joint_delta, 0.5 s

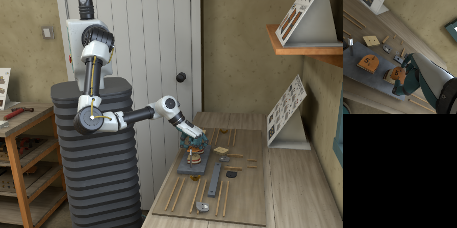R joints -25 33 120 0 -67 53, 328 -389 883, 0 0 -100, 85 -53 0, 27, tips 17 18 107, 17 75 107, 6 45 63, -10 42 56, -22 42 51. Torso joints 440. Base. Camera -143 -1591 1486, 28 90 -32, 95 -31 -4

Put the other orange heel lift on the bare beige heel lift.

R505476474486522486485t499505499i501495498m500499500r500500500l500500500 B500500500
